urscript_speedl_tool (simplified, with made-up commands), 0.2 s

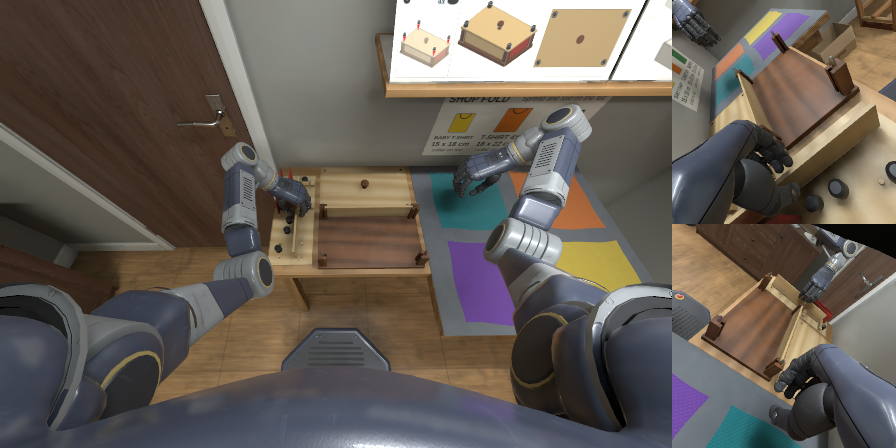R 373 553 419, -1 100 -1, -100 -1 1, 15, tips 15 32 124, 21 62 125, 3 62 125, -13 62 122, -27 64 109. L -130 656 417, 0 100 0, -100 0 8, 19, tips 15 -29 125, 21 -64 125, 4 -64 125, -13 -65 121, -28 -66 109. Base. Head 0 60. Camera 725, 0 87 50, 100 0 0

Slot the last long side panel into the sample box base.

right: speedl(in_tool([0.000, 0.000, 0.000, 0.00, 0.00, 0.00]), a=5)
right: rq_move(215)
right: set_thumb([0.000, 0.000, 0.000])
right: set_index([0.000, 0.000, 0.000])
right: set_middle([0.000, 0.000, 0.000])
right: set_ring([0.000, 0.000, 0.000])
right: set_little([0.000, 0.000, 0.000])
left: speedl(in_tool([0.000, -0.004, 0.028, 0.04, 0.01, 0.00]), a=5)
left: rq_move(204)
left: set_thumb([0.000, 0.000, 0.000])
left: set_index([0.000, 0.000, 0.000])
left: set_middle([0.000, 0.000, 0.000])
left: set_ring([0.000, 0.000, 0.000])
left: set_little([0.000, 0.000, 0.000])
set_base([0.000, 0.000, 0.00])
set_head([0.00, 0.00])
